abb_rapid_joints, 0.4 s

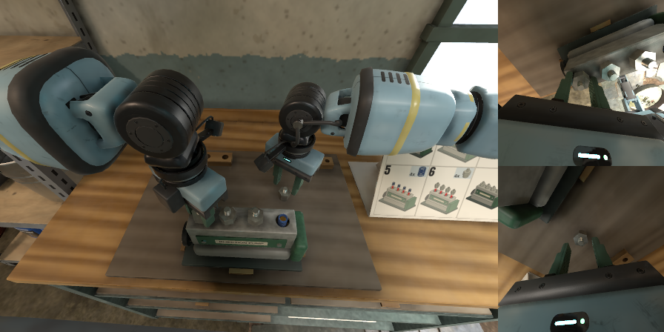R joints 122 22 -101 96 -86 81 -72, 500 -70 72, 0 0 -100, 57 82 0, 41. L joints 122 34 -86 126 97 -93 -121, 373 103 142, 0 0 -100, -56 -83 0, 32. Torso joints 402. Base. Head 3 48. Camera 194 4 474, 67 4 -74, 6 -100 0
T_ROB_R: MoveAbsJ [122.3,22.4,-100.6,96.1,-86.1,81.0,-72.1], vmax, fine, tool0;
T_ROB_R: g_MoveTo 40.7;
T_ROB_L: MoveAbsJ [122.0,33.5,-85.9,125.8,97.1,-92.9,-121.5], vmax, fine, tool0;
T_ROB_L: g_MoveTo 31.7;
Set_torso [401.5];
Set_base [0.0,0.0,0.0];
Set_head [3.2,48.1];

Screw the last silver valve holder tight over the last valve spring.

T_ROB_R: MoveAbsJ [119.5,22.1,-102.0,95.5,-88.8,78.7,-72.0], vmax, fine, tool0;
T_ROB_L: MoveAbsJ [122.0,33.5,-85.9,125.9,97.1,-92.9,-122.2], vmax, fine, tool0;
T_ROB_L: g_MoveTo 37.7;
